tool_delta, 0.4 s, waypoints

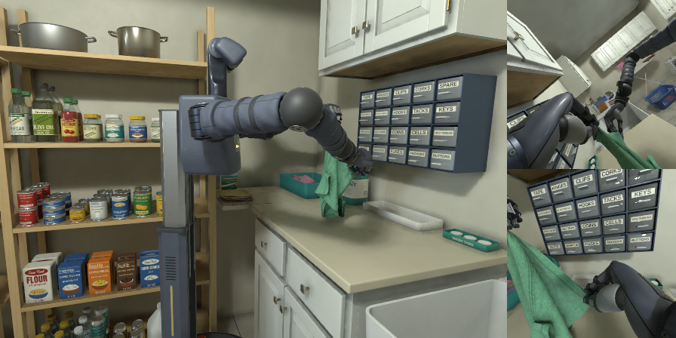R 371 134 1067, 5 63 78, 95 -28 17, 0, tips 15 39 126, 23 51 126, 4 50 126, -12 47 122, -28 49 109. L 318 -22 1213, 15 77 -62, -14 64 75, 0, tips 12 -42 124, 21 -51 126, 4 -51 126, -13 -47 122, -28 -49 109. Base. Camera 1286, 0 13 99, 100 -1 0

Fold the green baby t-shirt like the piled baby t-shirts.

R496519482494491497500t502519493i498489496m501494497r500500500l500500500 L483504502502487482500t504486495i499510496m500504498r500499500l500499500 B500500500
